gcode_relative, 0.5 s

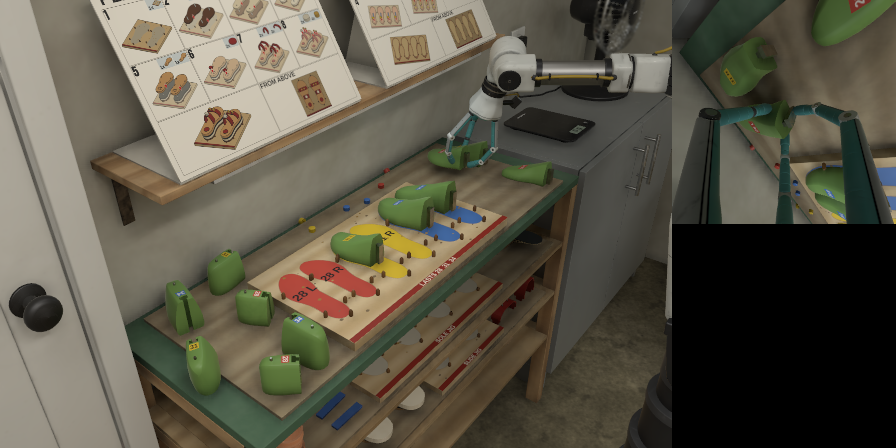R 682 -427 60, 34 1 -94, -52 84 -17, 40, tips 0 -28 198, 19 12 198, -24 16 199. Base. Camera -86 848 785, 59 -61 -53, -74 -67 -5

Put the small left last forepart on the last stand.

G91 G1 X-1.3 Y12.7 Z4.8 A0.0 B0.0 C0.0 S25.1
M100 (middle) -0.1 -1.2 -0.1
